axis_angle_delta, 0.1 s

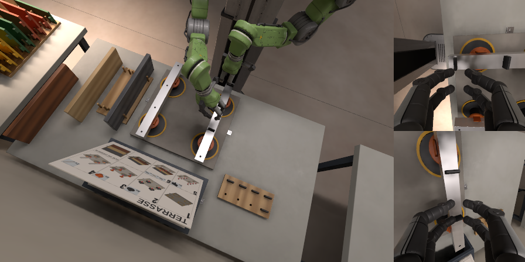R 454 61 970, 0 41 -91, 0 91 41, 14, tips 19 -15 146, 18 15 146, -18 15 146, -18 -16 147. L 260 41 971, -4 0 -100, 100 0 -4, 18, tips 19 17 146, 18 -17 146, -18 -17 146, -18 17 147. Base. Camera 807 103 1691, -32 -10 -94, -44 90 6

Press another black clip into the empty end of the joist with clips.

right position: 0.1 0.3 -0.1; rotation: -0.78 0.62 0.06 0.1; gripper: 1.5; thumb: 0.0 0.0 0.0; index: 0.0 0.0 0.0; middle: 0.0 0.0 0.0; ring: 0.0 0.0 0.0
left position: 0.1 0.3 0.0; rotation: -0.80 0.60 -0.03 0.1; thumb: 0.0 0.0 0.0; index: 0.0 -0.1 0.1; middle: 0.0 0.0 0.0; ring: 0.0 0.0 0.0
base: 1.6 2.4 -5.1
